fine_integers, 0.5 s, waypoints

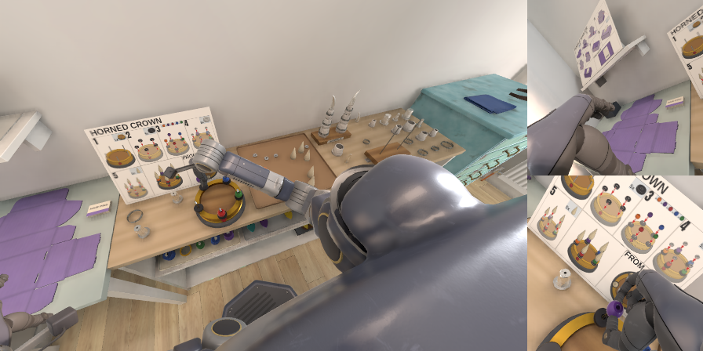R 550 -95 104, 1 11 -99, 100 -5 0, 10, tips 18 29 106, 19 63 108, 7 45 63, -10 43 56, -22 41 51. L 400 330 202, 54 17 -83, -79 -24 -56, 96, tips 15 12 123, 21 -106 124, 4 -106 125, -13 -107 122, -28 -104 102. Base. Head -37 52. Camera 93 -45 634, 50 -37 -78, -60 -80 0
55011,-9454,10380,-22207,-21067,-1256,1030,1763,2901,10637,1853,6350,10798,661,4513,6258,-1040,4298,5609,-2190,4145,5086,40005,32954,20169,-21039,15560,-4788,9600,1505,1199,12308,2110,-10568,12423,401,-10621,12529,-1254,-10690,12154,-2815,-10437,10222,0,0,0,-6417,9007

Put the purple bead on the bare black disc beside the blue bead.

54953,-9338,9209,-22209,-21040,-1281,0,1771,3329,10387,1961,5566,10422,664,4515,6249,-1077,4254,5555,-2113,4056,5163,40014,32963,20162,-21039,15561,-4782,9600,1505,1200,12308,2110,-10567,12423,401,-10621,12530,-1254,-10690,12154,-2815,-10437,10222,-30,-8,-1,-6412,9006
